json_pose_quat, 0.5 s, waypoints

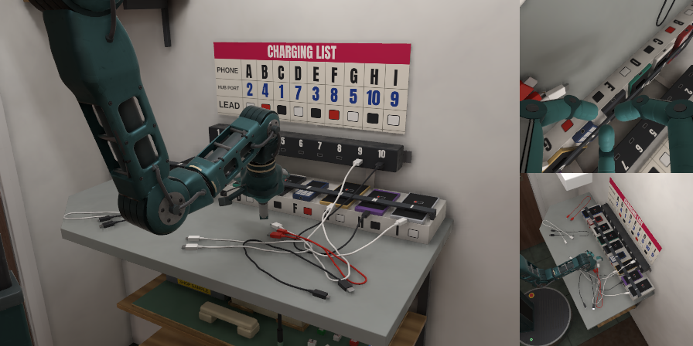R 494 174 84, 48 63 -61, 35 50 79, 22, tips 0 -20 137, 17 10 136, -16 9 136. Base. Camera -127 -645 491, 57 76 -33, 79 -61 -3
{"arm": {"position": [0.494, 0.174, 0.084], "rotation": [0.147, 0.276, 0.855, 0.415], "gripper": 0.022, "thumb": [0.000, -0.020, 0.137], "index": [0.017, 0.010, 0.136], "middle": [-0.016, 0.009, 0.136]}, "base": [0.000, 0.000, 0.000]}

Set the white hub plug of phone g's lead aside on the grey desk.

{"arm": {"position": [0.500, 0.161, 0.087], "rotation": [0.159, -0.061, 0.922, 0.348], "gripper": 0.021, "thumb": [0.000, -0.019, 0.137], "index": [0.016, 0.010, 0.137], "middle": [-0.016, 0.010, 0.137]}}
